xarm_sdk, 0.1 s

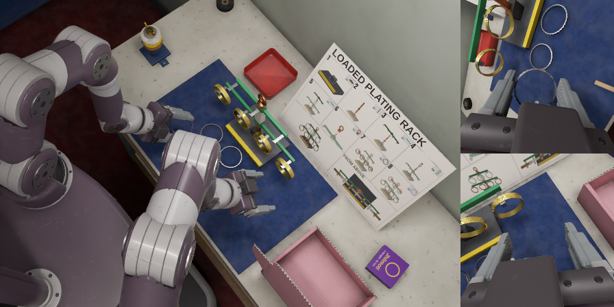R 448 -62 136, 64 -23 -73, -35 -94 -1, 80. L 397 214 118, 62 -26 -74, -78 -15 -61, 64. Base. Camera 165 -273 1387, 21 26 -94, 78 -62 1
right.set_servo_cartesian([447.9, -61.5, 135.9, -179.1, -43.0, -21.3])
right.set_gripper_position(727)
left.set_servo_cartesian([397.1, 213.8, 118.0, -140.7, -17.0, -92.9])
left.set_gripper_position(577)
base.move(0.0, 0.0, 0.0)

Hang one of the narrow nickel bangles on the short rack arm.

right.set_servo_cartesian([448.0, -61.6, 135.9, -179.1, -43.0, -21.3])
left.set_servo_cartesian([409.3, 196.0, 129.4, -134.6, -11.6, -99.4])
left.set_gripper_position(466)
base.move(0.0, -0.1, 0.0)
